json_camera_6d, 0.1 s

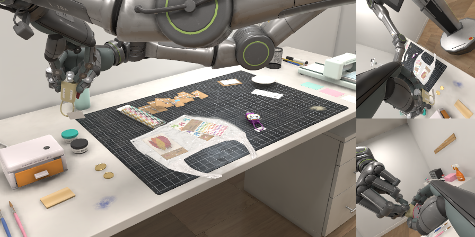R -246 -76 808, -8 74 -67, -98 -19 -10, 28, tips 19 29 148, 28 74 149, 8 76 149, -12 51 67, -26 50 61. L -234 -97 776, -27 65 71, -86 17 -48, 13, tips 18 -39 148, 29 -70 149, 7 -70 149, -12 -51 67, -26 -49 61. Camera 611, -2 -90 -44
{"right": {"position": [-0.246, -0.076, 0.808], "rotation": [0.201, -0.645, -0.737, -0.976, -0.192, -0.098], "gripper": 0.028, "thumb": [0.019, 0.029, 0.148], "index": [0.028, 0.074, 0.149], "middle": [0.008, 0.076, 0.149], "ring": [-0.012, 0.051, 0.067], "little": [-0.026, 0.050, 0.061]}, "left": {"position": [-0.234, -0.097, 0.776], "rotation": [0.429, 0.738, -0.521, -0.863, 0.165, -0.477], "gripper": 0.013, "thumb": [0.018, -0.039, 0.148], "index": [0.029, -0.070, 0.149], "middle": [0.007, -0.070, 0.149], "ring": [-0.012, -0.051, 0.067], "little": [-0.026, -0.049, 0.061]}}

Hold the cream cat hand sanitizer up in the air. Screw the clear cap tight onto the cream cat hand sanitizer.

{"right": {"position": [-0.246, -0.076, 0.808], "rotation": [0.201, -0.644, -0.738, -0.976, -0.192, -0.098], "gripper": 0.013, "thumb": [0.020, 0.050, 0.143], "index": [0.027, 0.066, 0.146], "middle": [0.007, 0.063, 0.144], "ring": [-0.013, 0.051, 0.067], "little": [-0.025, 0.049, 0.061]}, "left": {"position": [-0.232, -0.096, 0.775], "rotation": [0.762, 0.592, -0.261, -0.591, 0.473, -0.654], "gripper": 0.026, "thumb": [0.018, -0.033, 0.148], "index": [0.029, -0.080, 0.149], "middle": [0.007, -0.078, 0.149], "ring": [-0.012, -0.050, 0.069], "little": [-0.026, -0.048, 0.063]}}
